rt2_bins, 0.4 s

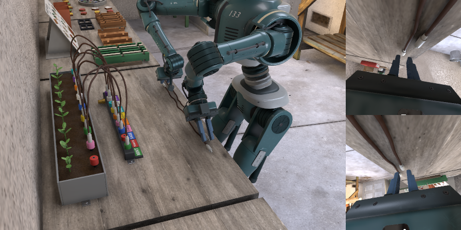R 287 -252 39, -1 -71 -70, 100 -2 0, 19. L 283 245 39, -1 71 -70, -100 -1 0, 19. Base. Camera 729 1196 744, -27 -82 -51, -95 31 0

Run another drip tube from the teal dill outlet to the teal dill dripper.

0 129 120 117 128 128 130 210 129 137 118 128 128 127 212 128 128 128
